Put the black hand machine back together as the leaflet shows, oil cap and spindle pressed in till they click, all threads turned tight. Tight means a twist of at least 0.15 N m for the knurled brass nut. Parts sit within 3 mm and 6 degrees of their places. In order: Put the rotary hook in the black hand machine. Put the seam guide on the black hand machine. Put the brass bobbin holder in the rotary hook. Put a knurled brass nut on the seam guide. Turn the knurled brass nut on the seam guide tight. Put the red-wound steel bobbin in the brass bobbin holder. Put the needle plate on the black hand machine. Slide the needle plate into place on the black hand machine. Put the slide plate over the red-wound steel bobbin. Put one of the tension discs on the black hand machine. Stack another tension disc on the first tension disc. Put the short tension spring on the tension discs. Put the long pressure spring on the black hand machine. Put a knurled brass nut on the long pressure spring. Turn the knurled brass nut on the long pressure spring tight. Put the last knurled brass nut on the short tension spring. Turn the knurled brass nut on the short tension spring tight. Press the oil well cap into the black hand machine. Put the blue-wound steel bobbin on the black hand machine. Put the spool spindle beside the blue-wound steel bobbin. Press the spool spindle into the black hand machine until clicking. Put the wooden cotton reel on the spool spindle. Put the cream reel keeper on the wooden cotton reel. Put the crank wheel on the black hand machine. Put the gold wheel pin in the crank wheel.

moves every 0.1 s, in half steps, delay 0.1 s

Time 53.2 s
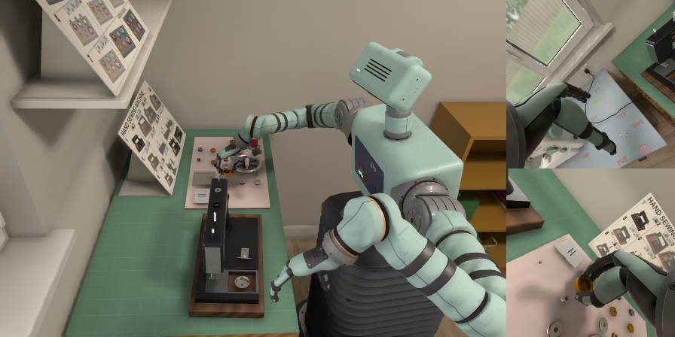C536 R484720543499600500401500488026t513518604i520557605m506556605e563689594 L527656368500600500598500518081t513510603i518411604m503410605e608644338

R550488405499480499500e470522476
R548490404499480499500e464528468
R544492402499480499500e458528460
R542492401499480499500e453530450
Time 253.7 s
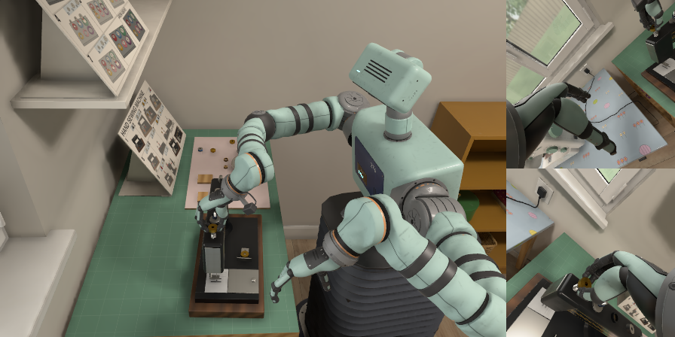C536 R481676428501600500402501519016t514524604i521552605m505552605e509646500 L527656368500600500598500518081t513510603i518411604m503410605e608644338

R500494506499566501500
R500494506499524501500
Rt500511497i499496499m500496498
R500496506t500512496i498495499
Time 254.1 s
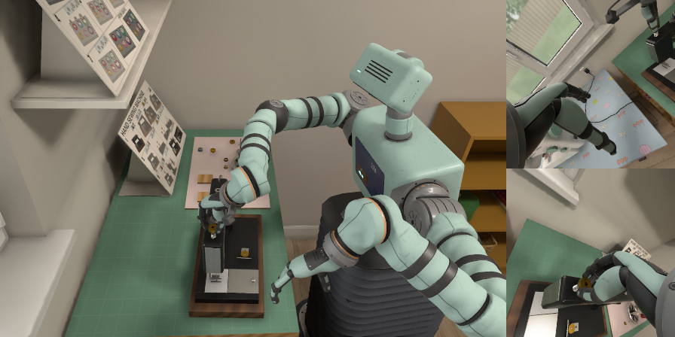C536 R481676429500600500417500556016t514523605i521552605m505552605e517632489 L527656368500600500598500518081t513510603i518411604m503410605e608644339

Rt500510497i499496499m500497499
Rt500504499i500499500m500499500e504494496
R502496504500500500500t501500500i501501500m500501500
Rt500499500i500502500m500502500
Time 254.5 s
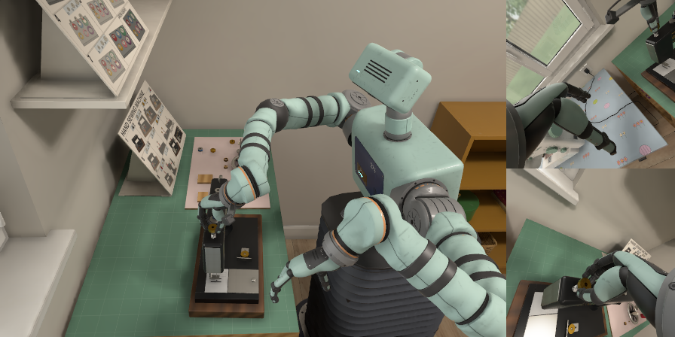C536 R481676429500600500417500556018t514522604i521552605m505552605e517631489 L527656368500600500598500518081t513510603i518411604m503410605e608644338

Rt500499500i500503500m500502500e505492497
R502492504t500498500i500503500m500503500
R503486503t500497500i500504500m500506500
R504482501t499497500i500504500
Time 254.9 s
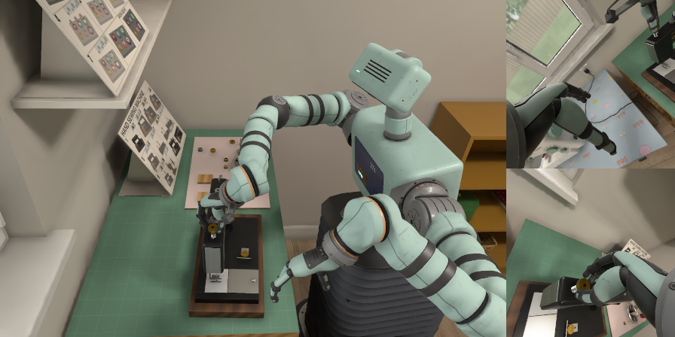C536 R480675429500600500417500556023t514519605i521555605m505555605e518629489 L527656368500600500598500518081t513510603i518411604m503410605e608644338

R507482498t499499500
R506488500i499502500
hold
hold
